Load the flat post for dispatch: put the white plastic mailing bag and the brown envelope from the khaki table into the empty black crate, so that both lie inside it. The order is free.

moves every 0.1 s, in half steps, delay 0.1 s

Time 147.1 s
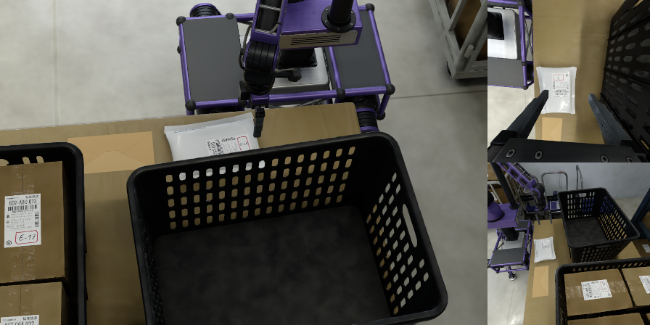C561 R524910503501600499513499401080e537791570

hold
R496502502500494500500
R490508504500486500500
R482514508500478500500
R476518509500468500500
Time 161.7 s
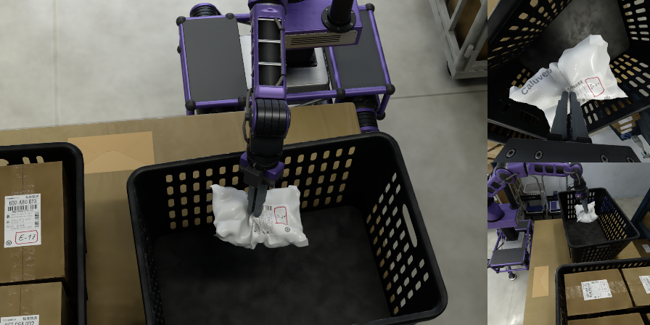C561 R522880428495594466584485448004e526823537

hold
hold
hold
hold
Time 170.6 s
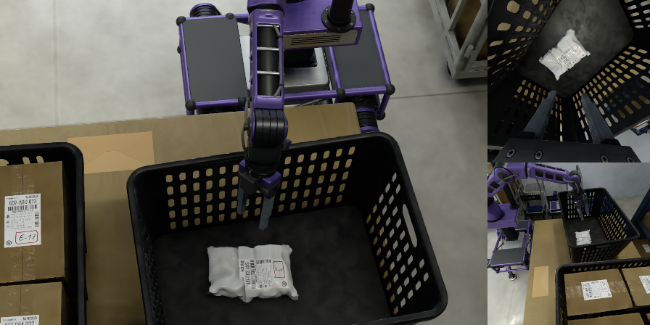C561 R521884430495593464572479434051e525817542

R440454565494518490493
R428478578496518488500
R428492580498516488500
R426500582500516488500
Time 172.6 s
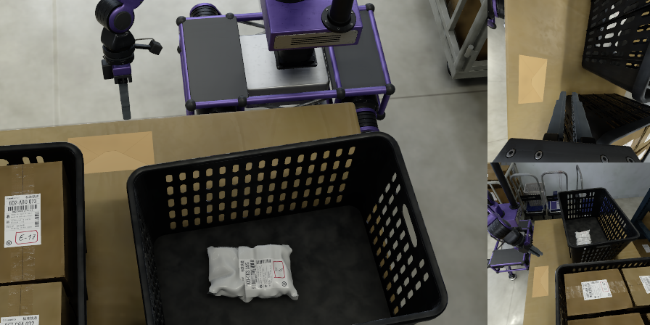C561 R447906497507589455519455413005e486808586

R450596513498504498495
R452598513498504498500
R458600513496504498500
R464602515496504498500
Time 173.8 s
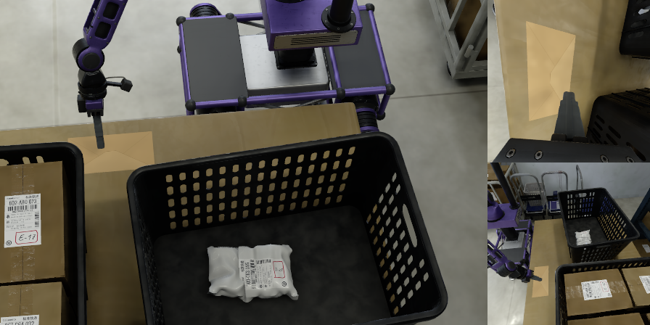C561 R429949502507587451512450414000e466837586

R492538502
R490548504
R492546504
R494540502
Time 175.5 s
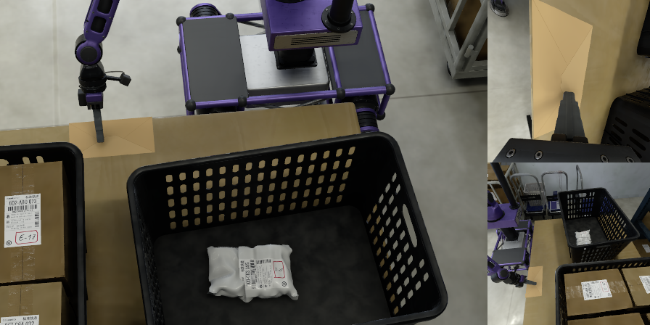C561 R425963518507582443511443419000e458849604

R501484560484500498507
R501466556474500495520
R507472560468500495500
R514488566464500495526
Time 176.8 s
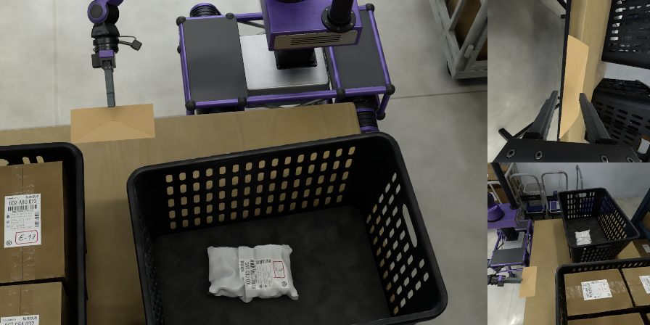C561 R430964541511547413506412453042e464879651

R500500488
R503500476
R503500474
R503500478
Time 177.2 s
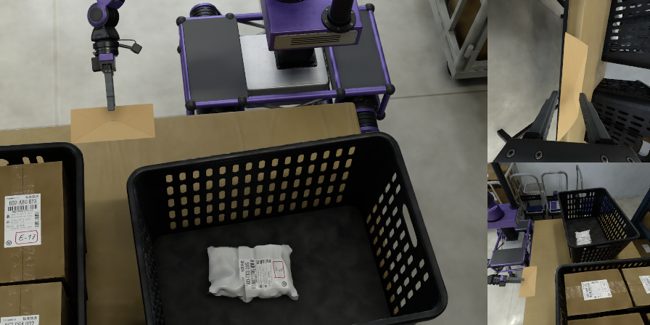C561 R430964537512547413506412453042e463880649

R500500486
hold
hold
R500500502498500500460
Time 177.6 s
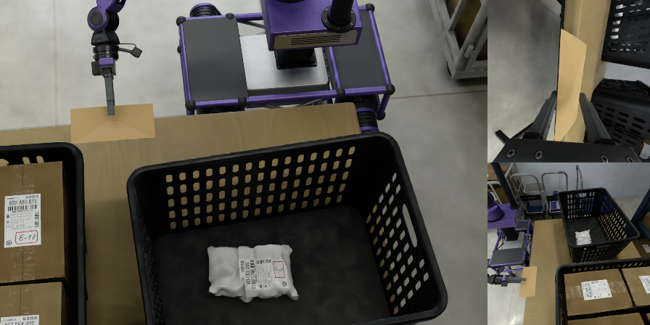C561 R430964535511547413506412453042e463880648

R500500502498498500460
R500500500500500500462
hold
hold
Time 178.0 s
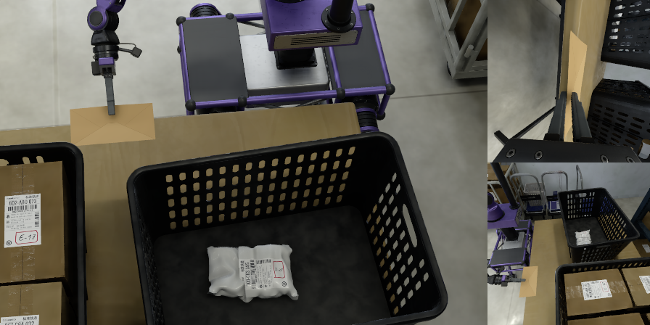C561 R430964536511547412506412453002e463880648

hold
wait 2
R500468498504500500500
R502440496510502500500
R506440490524506501500
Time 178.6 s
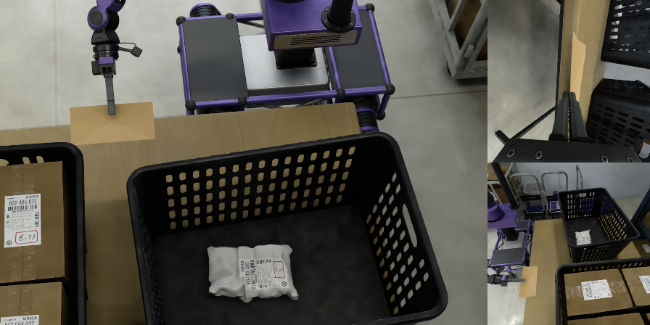C561 R430959535511549413506413452002e462872648

R510456484536508499500
R512462482540510499500
R510464484542512499500
R510464486542510501500
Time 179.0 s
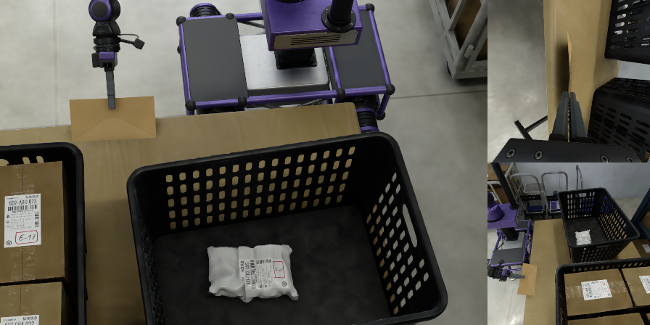C561 R433949532506569428502428431002e462842630

R512464486542510501500
R512462486542510501500
R512458484542510499500
R514452482542510499500
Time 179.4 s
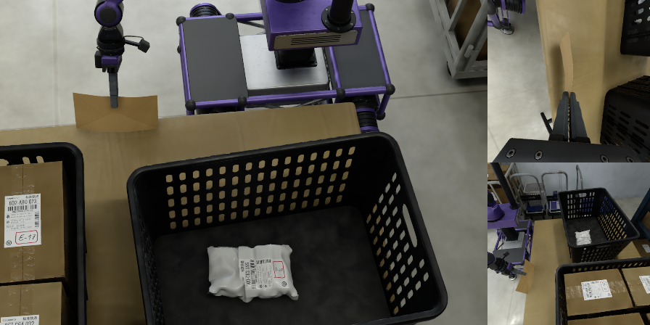C561 R436941529501588452496453412002e474817599

R519442478542508501500
R527422471536502501500
R537404463528496499500
R543396459514490496500
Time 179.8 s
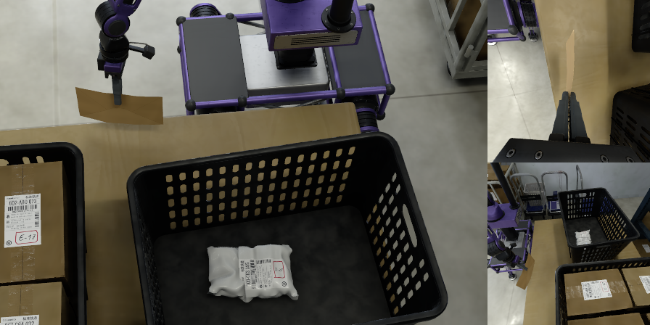C561 R441926523499597477492477403002e493805579

R545396457502484494500
R545396459496480492500
R545394455494480494500
R545394455492480494500
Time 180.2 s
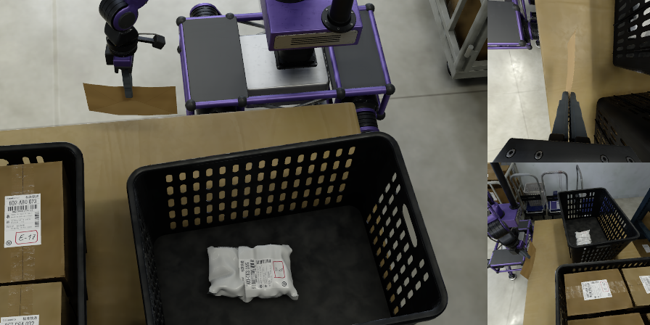C561 R452903514505598479503479402002e503797581

R545394457492480494500
R545394457494482494500
R545394455494482494500
R545394455492480494500
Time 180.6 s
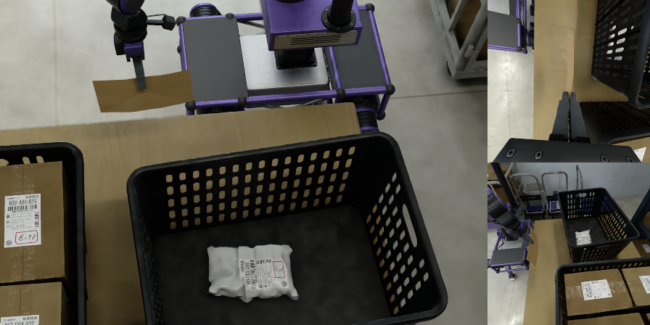C561 R462879504512596476516474405002e509793584

R547396455492478494500
R555402451490478496500
R565414446490474498500
R577432440488468504500
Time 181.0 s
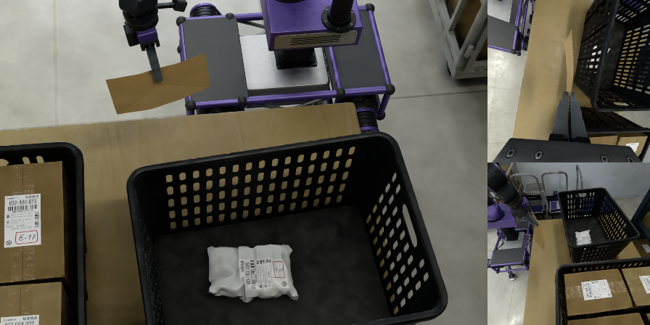C561 R473857494520594472530467411002e512792583

R588456434486464508500
R594478434486464510500
R596496434486464512500
R596506434484464514500
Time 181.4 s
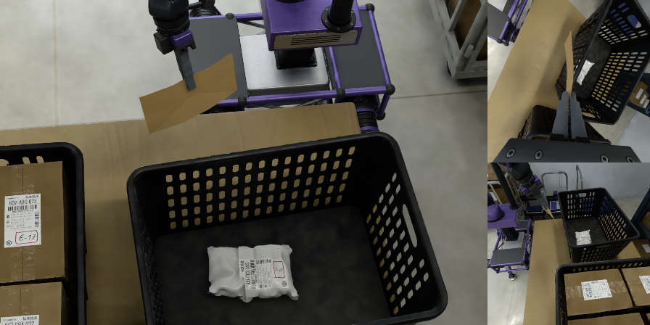C561 R493849480522592469555462426002e517792579

R596508436484464516500
R596508436486464516500
R598508434486464516500
R596506434484462514500
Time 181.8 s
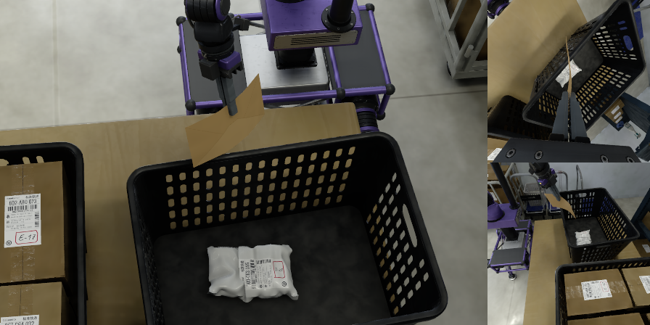C561 R514850466521591464577462448002e521793574

R596506436484462514500
R596508436484464514500
R598508436484464516500
R598508436484464516500
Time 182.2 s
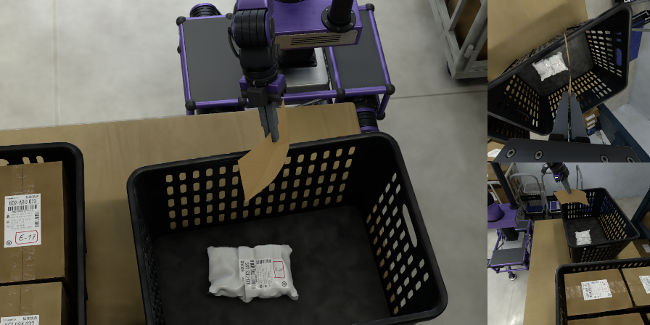C561 R536852453522589460591467477002e525797564

R598508436486464516500
R598508436486464514500
R597512438486464514500
R595530444490466514500
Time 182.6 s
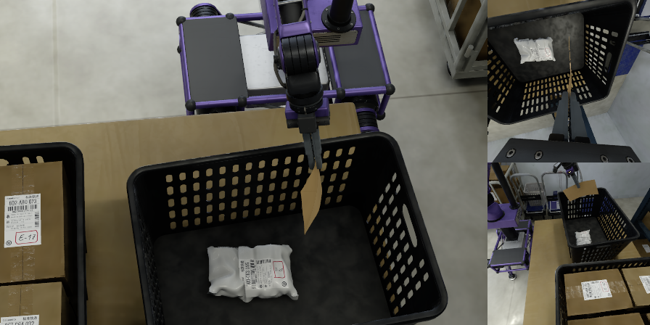C561 R557854439524587456597477506002e531805552

R587554452498468510500
R563586471512478506500
R538604495522490503500
R522592505522496501500
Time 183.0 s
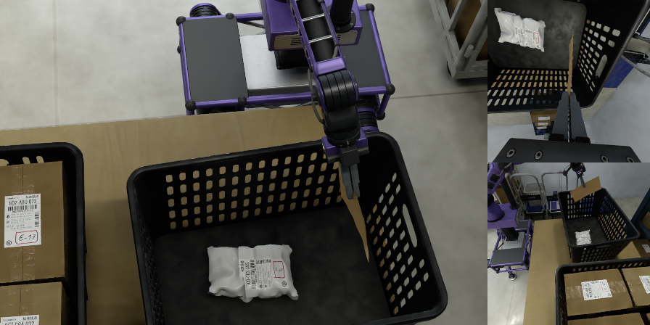C561 R573868431526590465595482524002e539819538

R510568506516498498500
R504536504510500498500
R500510502504500500500
R500500500
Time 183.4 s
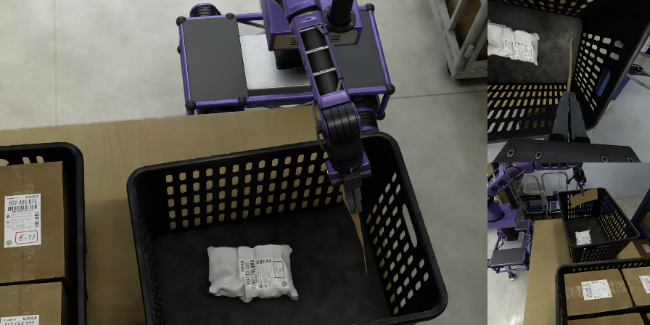C561 R576880432527593475595479523002e540825534

R500500500
hold
hold
hold
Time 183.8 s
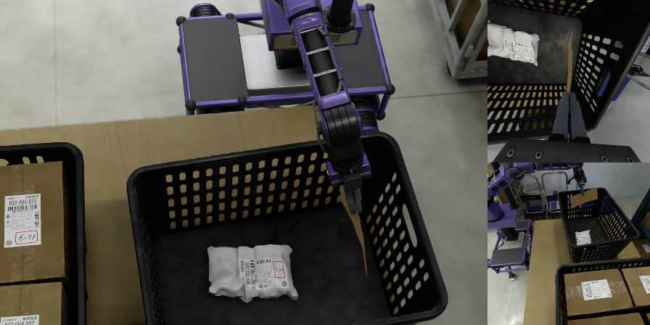C561 R575880432526593475595480524002e540825534

hold
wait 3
R502526502502500500500
R504556502504500500500
R506584502506500500500
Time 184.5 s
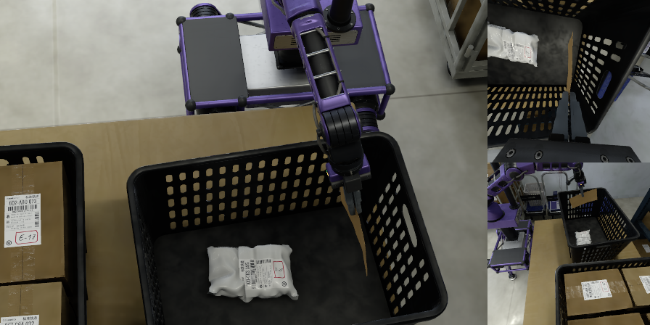C561 R576886432526593476595479523002e540827533

R508598504506498498500
R510602504506498498500
R508602504506500500500
R510604504508500500500
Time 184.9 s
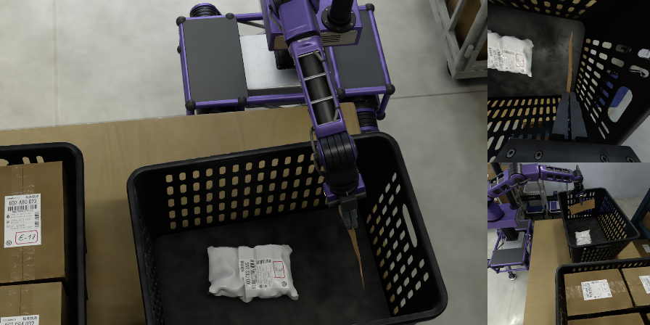C561 R578908433527594481595477523002e540834529

R510606504508500500500
R508604504506500500500
R508600504506500498500
R508592502506500498500
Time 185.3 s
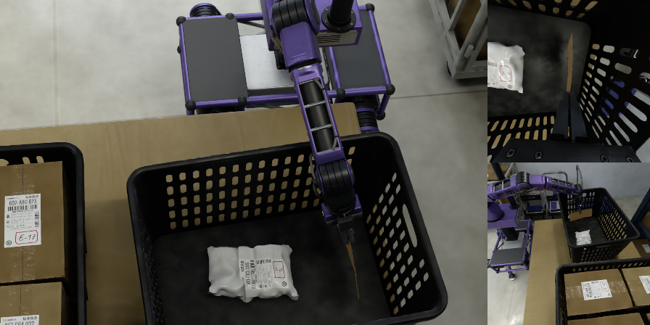C561 R580931433527595486595476521002e541847524

R510580502504498500500
R510558502
R506538502500500500533
R502518500
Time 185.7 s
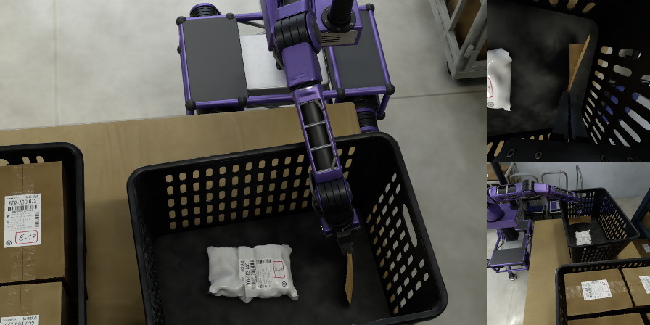C561 R582944434528595488595475521002e543856522

hold
R500500500
hold
hold
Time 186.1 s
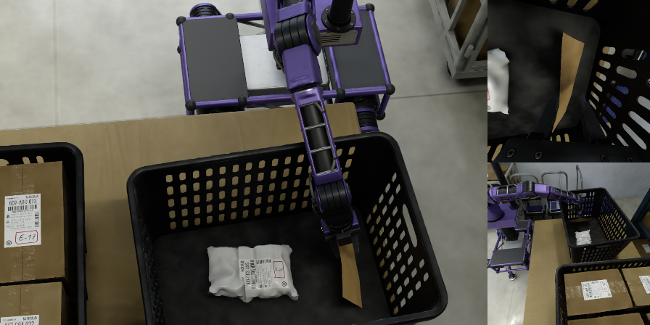C561 R582945434528595488595475521035e543857522

hold
hold
R494476504
R486450506500500500503
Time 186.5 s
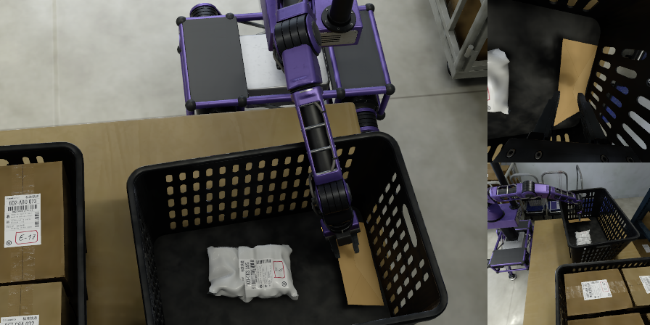C561 R581943434528595488595475521035e543855522

R480430504498502502500e476448513
R480422502496502504510
R480406498492502506500
R482396494490502508509
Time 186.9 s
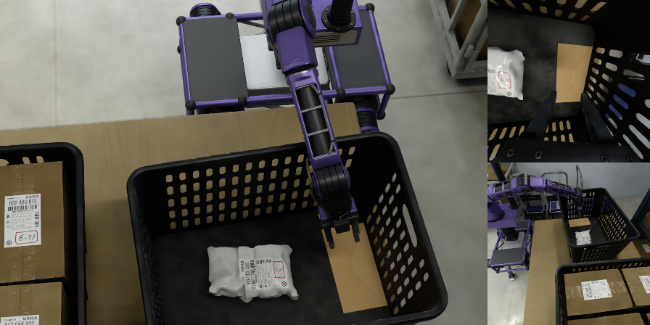C561 R577926435525596484595479521048e539841526

R480390490488502510500
R480390488488502510510
R480390488488504510500
R480392490488504510509
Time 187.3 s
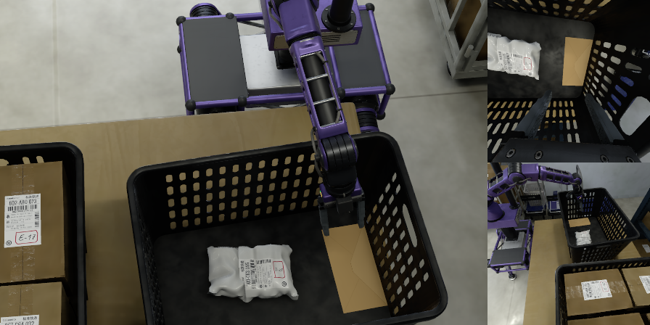C561 R573902432518595475597487520067e539828532

R480392490488502510500
R482396490488502510504
R486416492490502508500
R490442494492502504500
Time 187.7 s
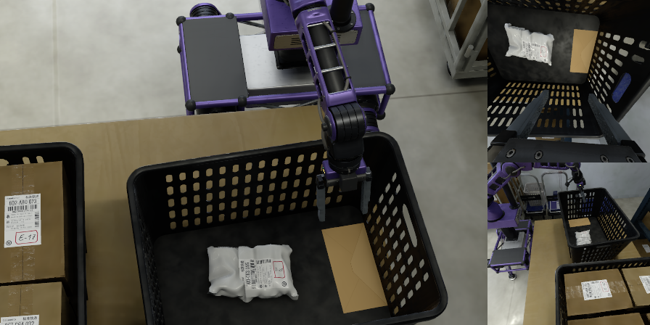C561 R569880430511593466598496519080e541819537

R494472496496502502500
hold
hold
hold
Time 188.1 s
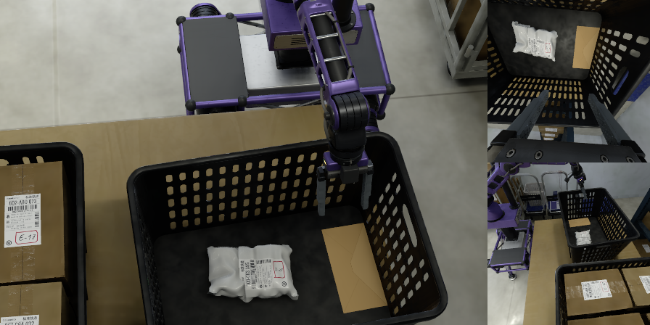C561 R568876430510593464598497519080e542818538

R500500500
hold
hold
hold
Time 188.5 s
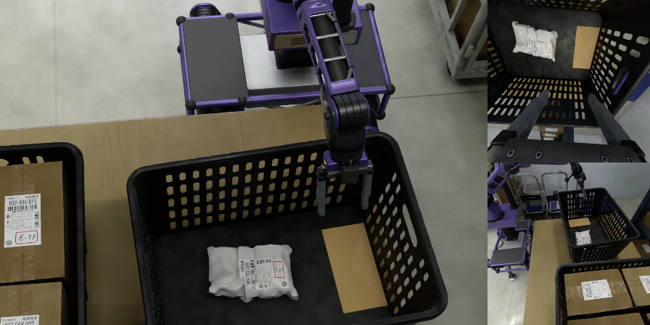C561 R568876430510593464598497519080e542818538

hold
hold
hold
hold
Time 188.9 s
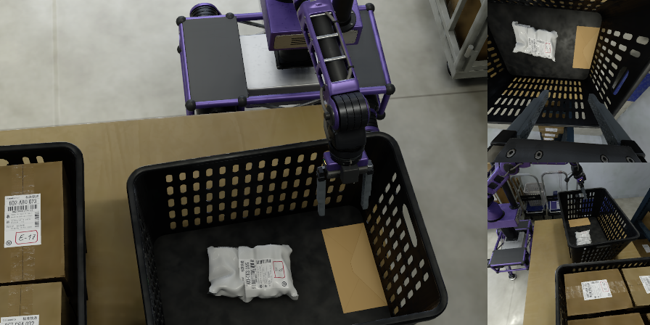C561 R568876430510593464598497519080e542818538

done
